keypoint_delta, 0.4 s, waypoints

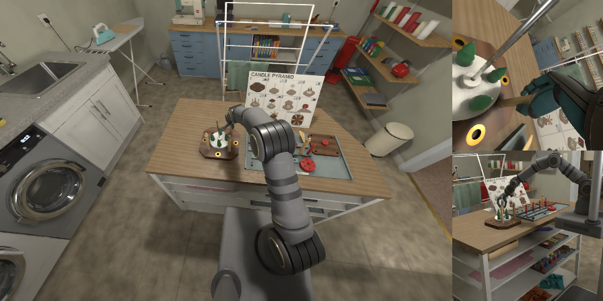R 31 607 603, 20 97 10, -39 -1 92, 16, tips 13 24 104, 20 53 105, 5 52 105. Base. Camera 709, 0 81 58, 100 0 0

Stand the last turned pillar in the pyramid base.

R500500500506500485494499515t500492500i500509500m500509500 B500500500
